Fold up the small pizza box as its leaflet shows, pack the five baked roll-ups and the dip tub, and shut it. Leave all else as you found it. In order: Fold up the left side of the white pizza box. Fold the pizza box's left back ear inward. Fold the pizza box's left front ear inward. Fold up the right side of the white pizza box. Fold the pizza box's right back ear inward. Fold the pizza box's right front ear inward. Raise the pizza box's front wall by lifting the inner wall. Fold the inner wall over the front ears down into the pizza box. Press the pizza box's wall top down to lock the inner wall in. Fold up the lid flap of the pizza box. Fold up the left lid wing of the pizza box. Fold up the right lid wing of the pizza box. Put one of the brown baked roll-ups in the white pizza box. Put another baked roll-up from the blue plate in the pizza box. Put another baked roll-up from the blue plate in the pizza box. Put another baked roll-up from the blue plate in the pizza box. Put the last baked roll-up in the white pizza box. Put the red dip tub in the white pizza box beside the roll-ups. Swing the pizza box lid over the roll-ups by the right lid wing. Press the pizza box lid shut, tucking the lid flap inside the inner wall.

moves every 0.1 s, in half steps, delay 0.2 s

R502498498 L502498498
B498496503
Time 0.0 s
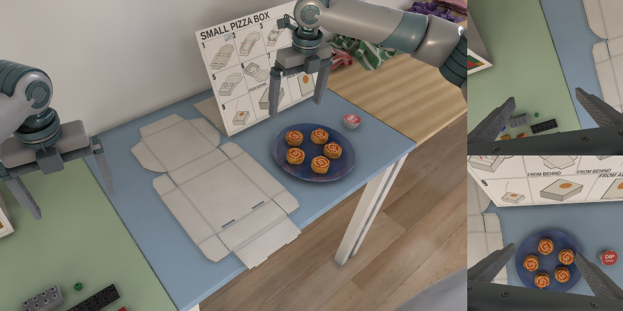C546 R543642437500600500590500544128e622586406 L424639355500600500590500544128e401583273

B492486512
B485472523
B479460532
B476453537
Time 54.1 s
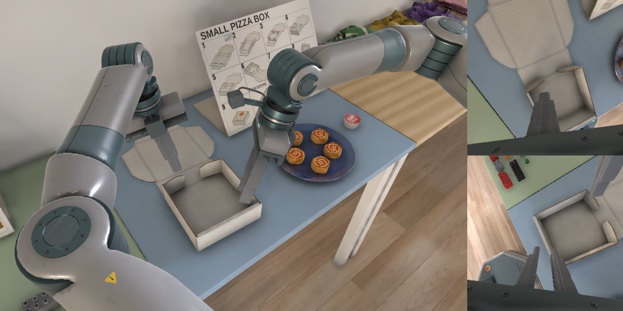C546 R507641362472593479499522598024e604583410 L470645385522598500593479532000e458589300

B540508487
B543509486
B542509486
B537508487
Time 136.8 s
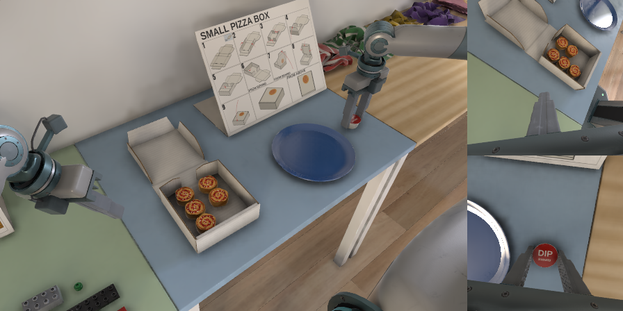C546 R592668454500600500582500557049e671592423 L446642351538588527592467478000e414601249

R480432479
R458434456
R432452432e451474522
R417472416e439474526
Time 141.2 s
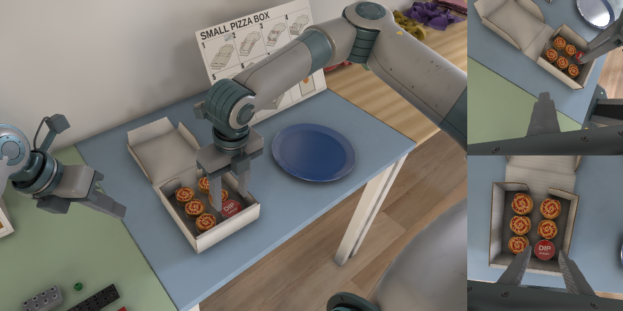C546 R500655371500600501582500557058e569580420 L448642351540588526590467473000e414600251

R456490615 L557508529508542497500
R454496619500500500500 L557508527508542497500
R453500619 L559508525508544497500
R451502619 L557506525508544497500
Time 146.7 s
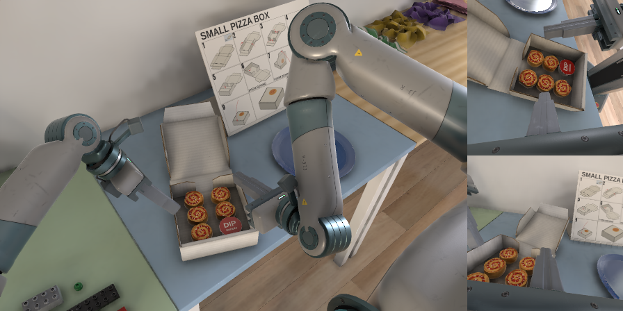C546 R504651383446534577582500558000e540571394 L471656363555583505554469422000e415612278

hold
L502498500500500500500
hold
hold
L502500500
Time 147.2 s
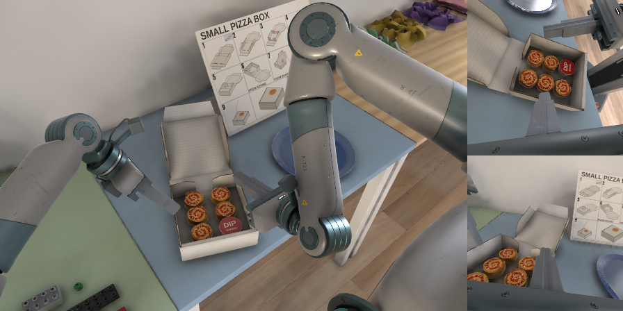C546 R504651383446534577582500558000e540571394 L471656363555583505554469422000e415612278

hold
R502498500500500500540
R504476501491504497500
R504446501480506491500
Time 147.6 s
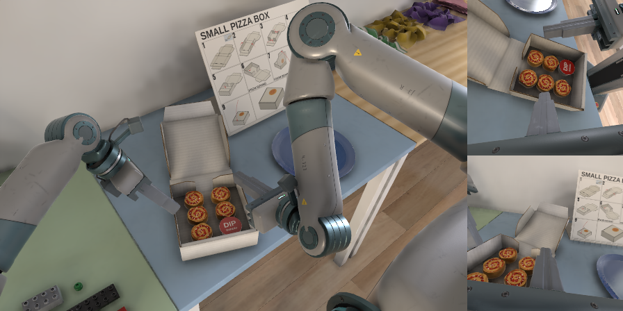C546 R504651383446534577582500558000e540571394 L471656363555583505554469422000e415612278

R504428512469510487500e592404554
R500432524465512483500e612404565
R496450537461512482500e618430564
R495468541461512482500e612456565
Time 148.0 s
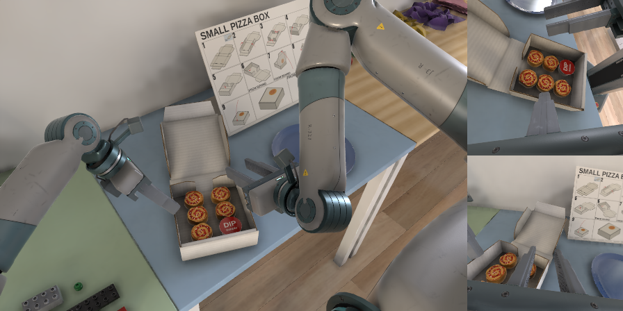C546 R504642384452547574584502554040e548562399 L471656363555583505554469422000e415612278

R493480546459512484500e605478560
R492482550459512484500
R492484552461512484500
R492484552461512484500
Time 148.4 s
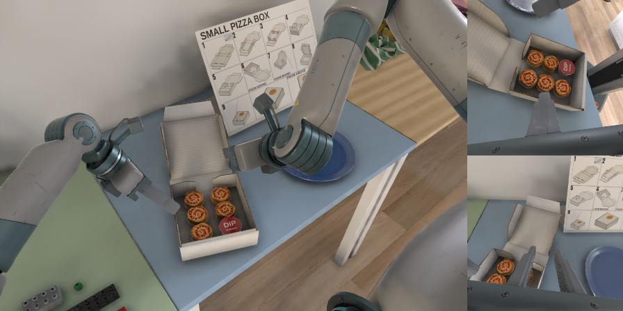C546 R503636392464569563589504546040e568551410 L471656363555583505554469422000e415612278

R492488550461512482500
R491492546461512482500
R489500557461512482500
R485506569461512484500
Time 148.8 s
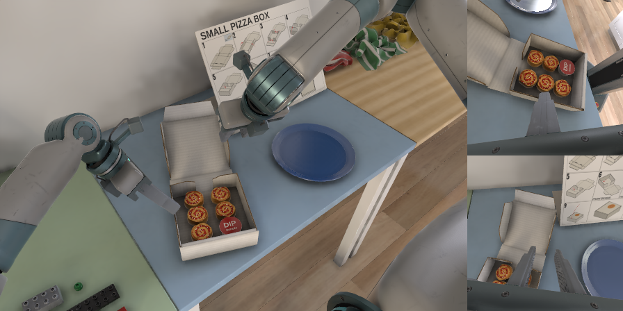C546 R501634402478586546593504537040e581552418 L471656363555583505554469422000e415612278

R482516578461512484500
R484524574461512484500
R485546559469510487500e478558512
R489570546480506491500e477558510
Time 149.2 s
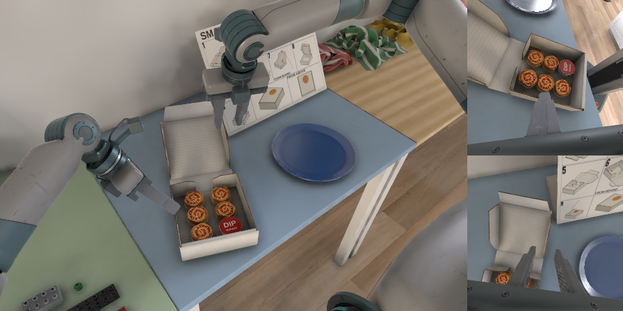C546 R498636414491597524596502529040e585559422 L471656363555583505554469422000e415612278

R493582530e483554509
R497576519
R499552508
hold
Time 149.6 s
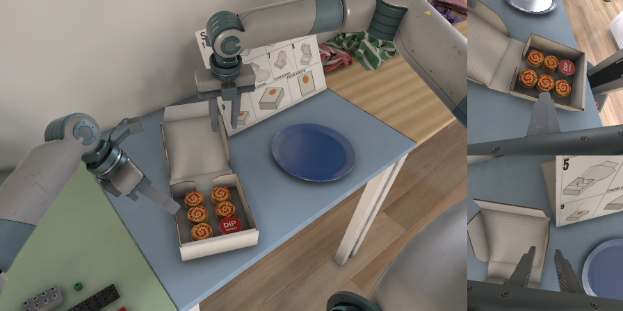C546 R495648422497599512597500526040e582569424 L471656363555583505554469422000e415612278

hold
hold
R504500499500502500460
hold
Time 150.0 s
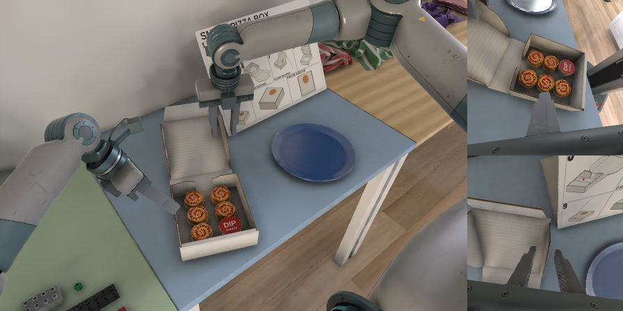C546 R495653423497599513597500526040e581573425 L471656363555583505554469422000e415612278

hold
hold
hold
hold
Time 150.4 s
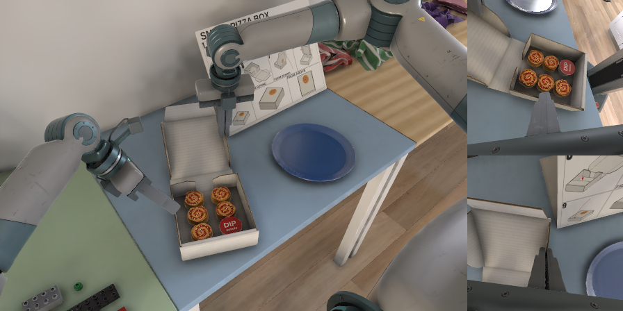C546 R495653423497599513597500525002e581573425 L471656363555583505554469422000e415612278

R493498505500496502500 L502496500
R481498509500490502500 L502492500
R460498517500480500500
R444500519500472500500
R431500521502466500500
R426498518502464502500 L502496500
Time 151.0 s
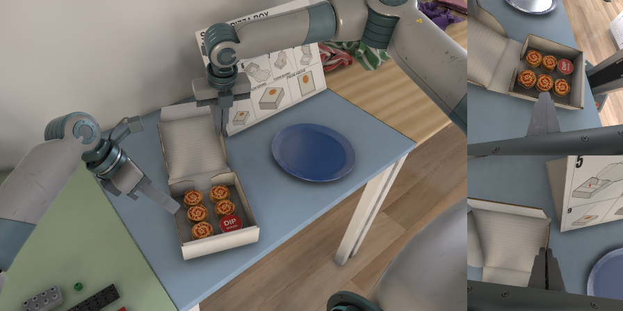C546 R492653424496599512595500531002e579574424 L471655363555583505554469422000e415611278

R429498514503466504500
R441498510501472504500
R462498506500482502500
hold
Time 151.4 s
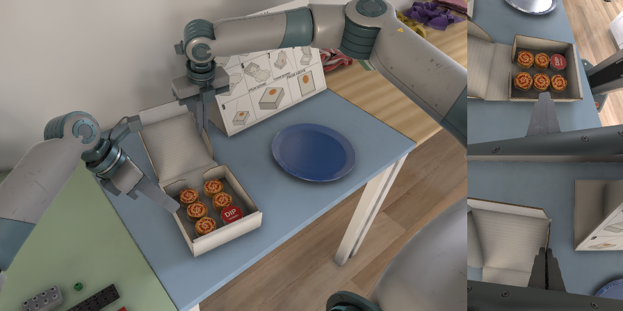C546 R479653427494599511586500550002e568578420 L470655363555583505554469422000e415611278

hold
R502498500
hold
R502498500500500502506 L504500499
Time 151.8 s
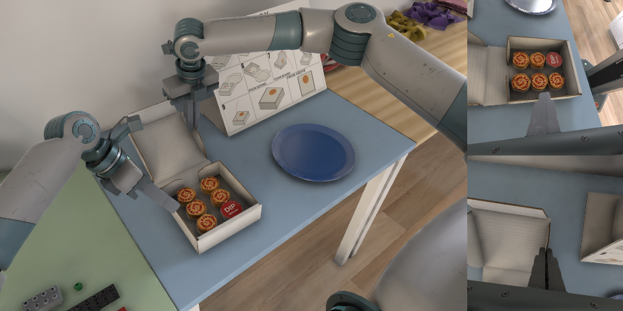C546 R474653428493599510582500557002e564580417 L471655363555583505554469422000e415611278

L506508499
R504496499502500502500 L508518499500502502500
R507486495511502506500e509478503 L508520497
R510474488518502511500 L506520497
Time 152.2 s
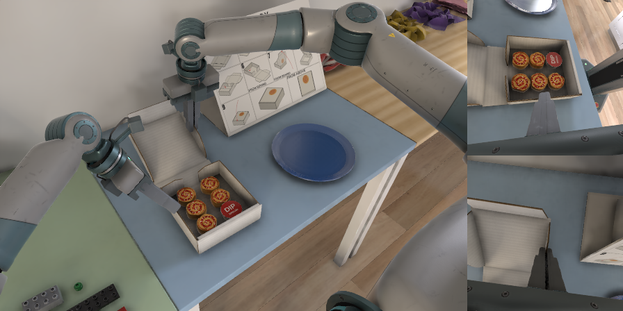C546 R474653428492599510582501557003e564580418 L471655363555583505554469422000e415612278

R517462481528502520500 L506520497
R520456474532500523500
R523454470534500525500
R525456466534500523500 L506520497496500503500
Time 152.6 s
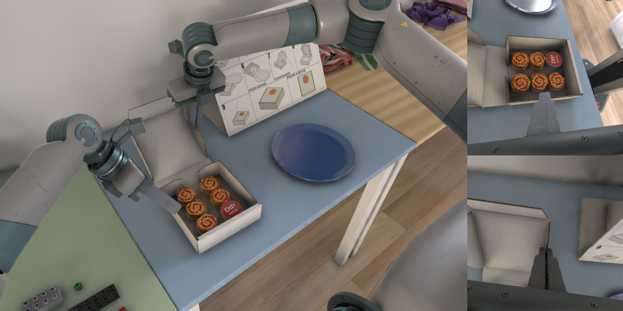C546 R475649426483596524582500557003e569574419 L471656364555583506554470421000e415612278

R528460463534500523500
R530462461534500525500
R532466458536500524500
R531470456536500524500e492474487
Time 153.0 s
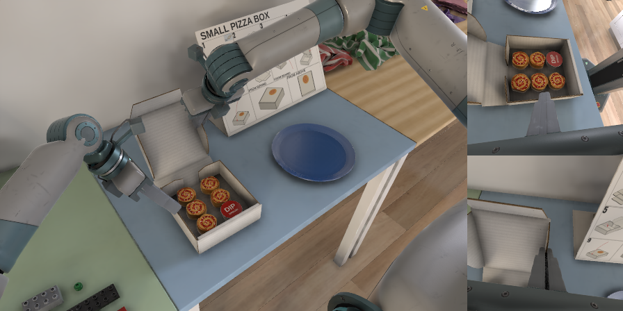C546 R480641420468583546582500557003e577565421 L471656364555584505554470422000e415612278

R533474456536500524500e479480481
R531478456532500523500
R523484470521500517500
hold
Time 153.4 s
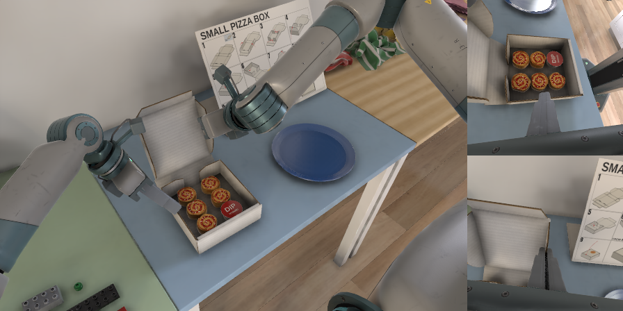C546 R485636412456563564582500557003e576560418 L471656364555584505554470422000e415612278

hold
hold
R502498498
R503496495502502502500
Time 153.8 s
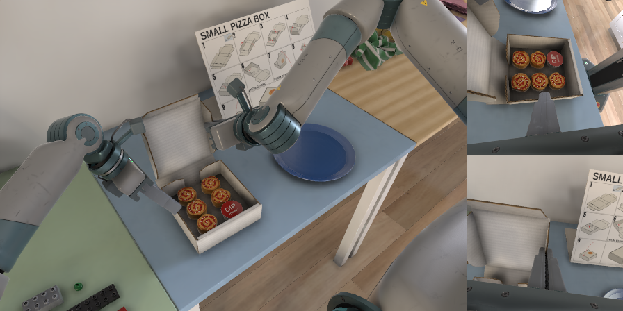C546 R487635409453557567582500557003e573559417 L471656364555584505554470422000e415612278

R513494482511502508500
R525490466523502517500
R535492452525500518500e447516474
R539498443523500517500e441518471
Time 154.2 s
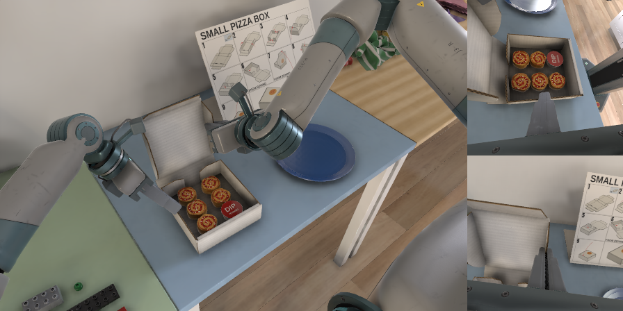C546 R488635408452552571582500557003e572560416 L471656364555584505554470422000e415612278

R543508438516500514500e438530470
R544518436510500509500e440534469
R542528436505500505500e436520458
R539534441e440514455
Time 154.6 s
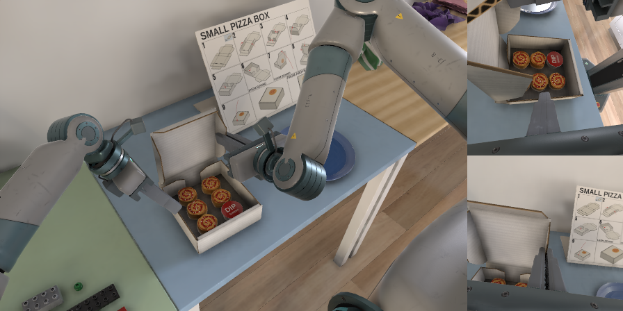C546 R495635398448535578583499556003e561563411 L471656364555584505554470422000e415612278

R534540448e447520458
R527542457e456514465
R523544466e457508458
R520546470e456502452
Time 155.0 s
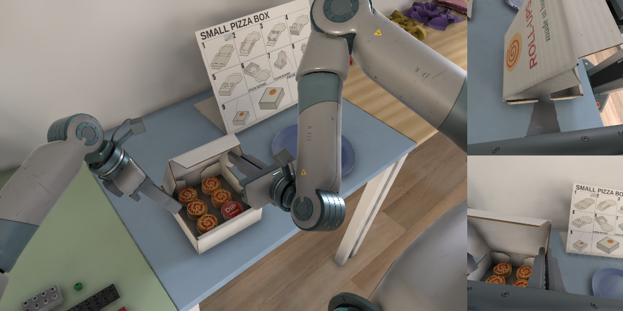C546 R502640388447532579583500556003e550567403 L471656364555584505554470422000e415612279

R516546473e461506458
R513542480e468508467
R508532487
hold
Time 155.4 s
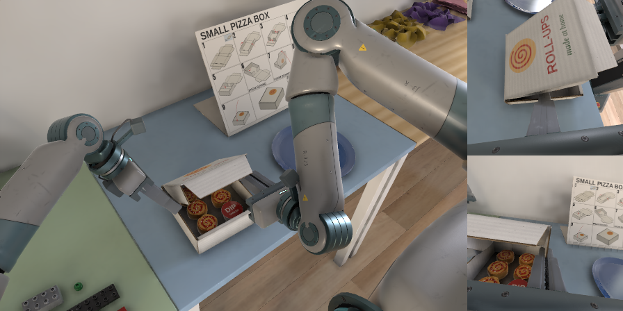C546 R505647384447532579583500556003e541569394 L471656364555584505554470422000e415612278

hold
hold
hold
L497494492
L486470490496500501500
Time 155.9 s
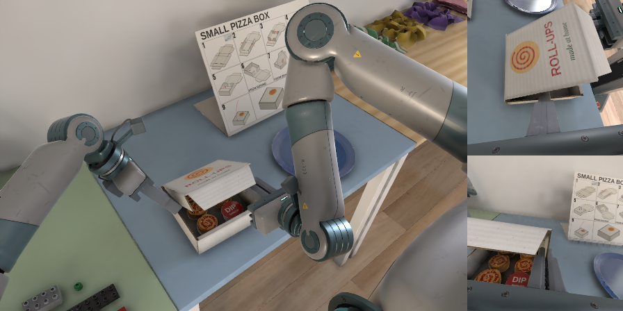C546 R506650383447532578583500556003e538571391 L471656364555584505554470421000e415612278

L465452500488502500500
L449446512481504497500
L460462515484504499500
L479482507490504500500
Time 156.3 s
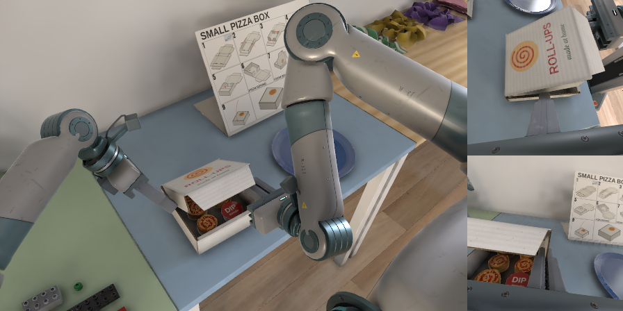C546 R505650383447533578583500556003e538570391 L468652363555584503554467422000e415610279

hold
L502498500
hold
hold
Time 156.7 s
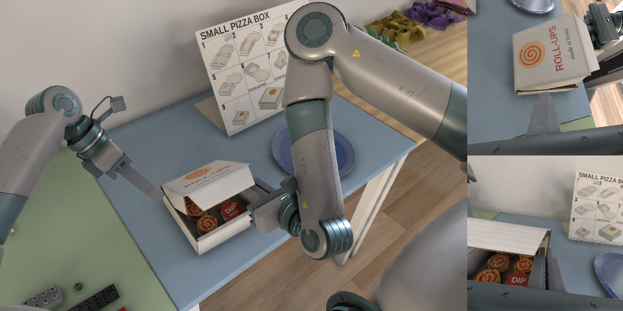C546 R505650383447533578583500556003e538570392 L463648365556583495552461424000e416608285

hold
L491496530488502498540
L482494562475506494540
L488498589466508493540e552484656
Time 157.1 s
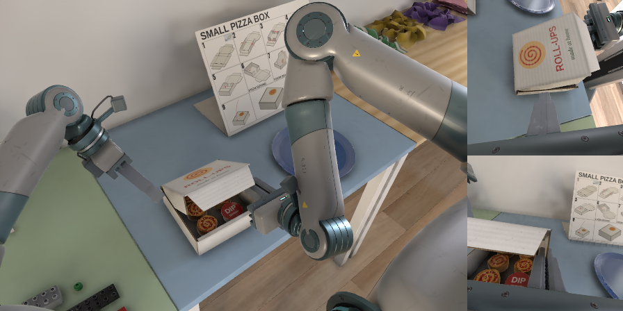C546 R505650383447533578583500556003e538570392 L463648365555583495552461424000e416608285

L507506594467508495524e564470658
L542508582477506498500e560470630
L571510565
L582514545
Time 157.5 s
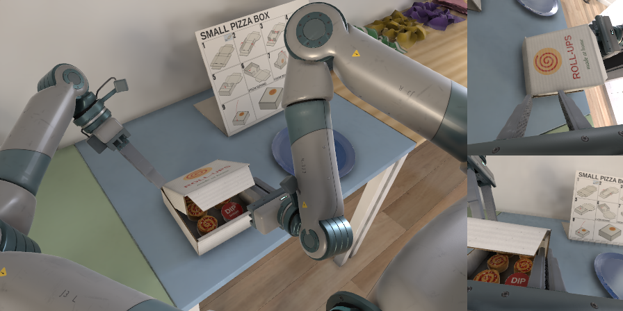C546 R505650383447533578583500556003e538570392 L461648378559578478546446430057e423605308

L574514531
L549510516
hold
hold
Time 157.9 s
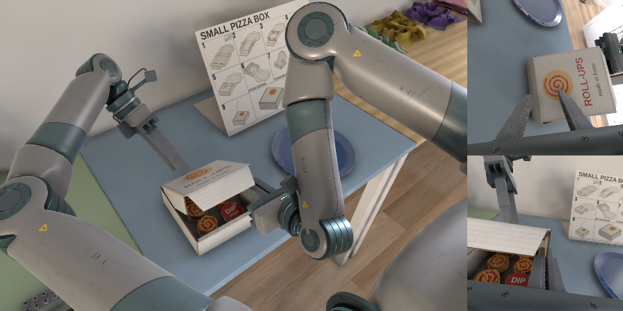C546 R505650383447534578583500556003e539570392 L473650388558577474545442432057e430604321

hold
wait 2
R502500500500500500510
hold
hold
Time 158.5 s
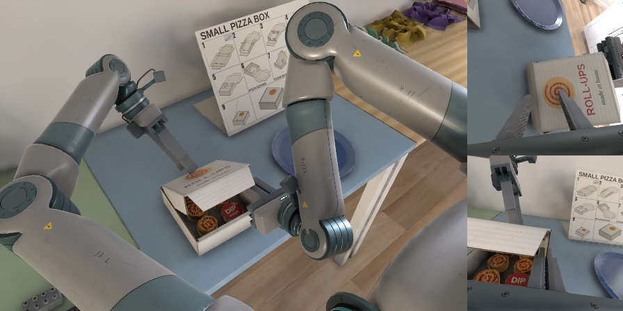C546 R505650383447534578583500556003e539570392 L476651389558577474545443432057e431605322

hold
R505496495 L501502496
R507494493e494490491 L501506494
R513484482497504496500e493478485 L501506492
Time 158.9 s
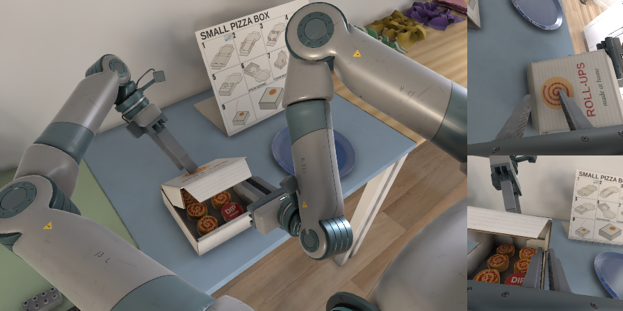C546 R505651383447534578583500556013e538570392 L476651389559577474545443432057e431605322

R520468470492512491500e503466493 L501504494
R533458454487520484500e503458483 L501504496
R551454441488528478500e492450461 L502504498500500502500
R564456431488528474500e487434443 L502508498
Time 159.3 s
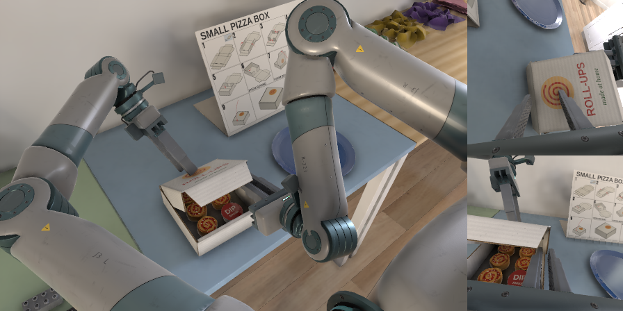C546 R508647379452538579585499553013e538567389 L476651388559577474545442432058e430605321

R567458426483526470500e499418441 L503512495
R555464428475518472500e519402452 L507516493
R533470430469508473500e538398470 L512512488
R500480439462500478500e551420504 L514506484
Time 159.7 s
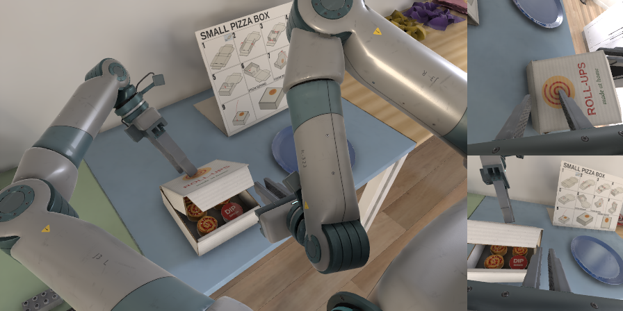C546 R518639367472552581591488539013e536556381 L476653388559577474546442432058e430605321

R464488455459492482500e558462547 L514502484
R434508470456488489500 L510500488
R419534475457484495500
R428550481465486500500e510574573
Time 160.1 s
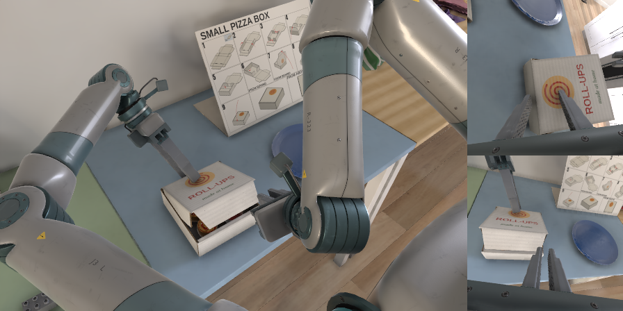C546 R517636356480572567589485543013e544541379 L478654385558577474546443432057e429607318

R454550491480490501500e498572553
R476540504
R489524510
R492514511
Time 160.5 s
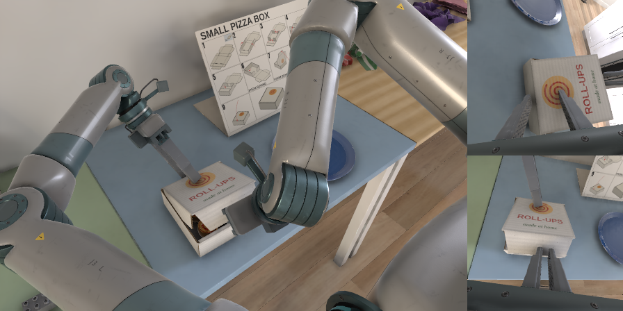C546 R505644354477583550585492551013e547551391 L478654385558577474546443432057e429607318

R492510513
R492510513
R494512513 L504500499
R496514511 L504504497
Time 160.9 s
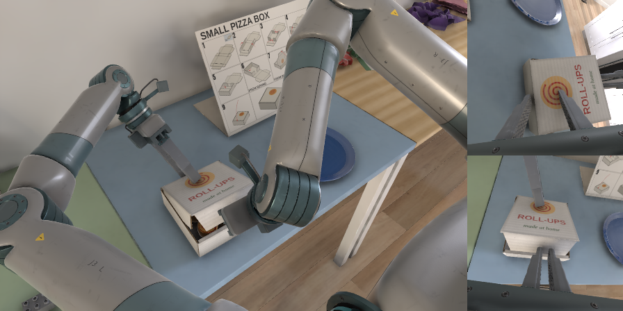C546 R504647356477583550585493552013e546555394 L478654385558577474546443432058e429607318

R499518506 L504506497
R500522502 L504510497
R504526497 L504510497
R504522497 L504514497
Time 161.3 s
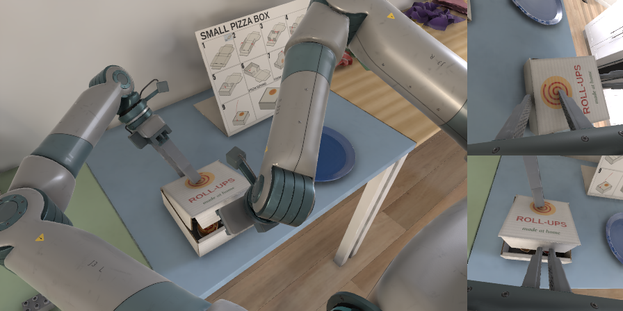C546 R503650358477584550585493552013e546557395 L478655385558577475546443432058e429607318

R504514497 L504516497
R504504497 L504516497
R504500497 L504514497
R504500497 L504512497
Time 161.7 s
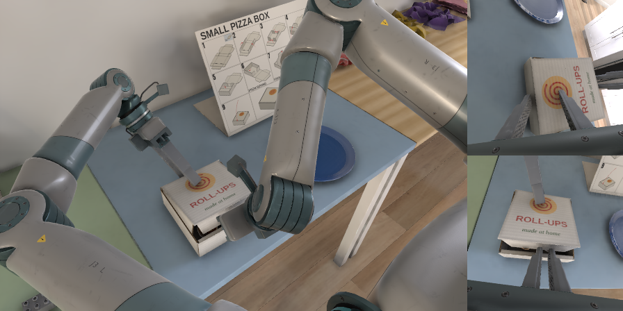C546 R503654357477583550585493552013e545560395 L478657385558577475546443432058e429608318

hold
hold
hold
R512476502494498499500 L503506495500498500500
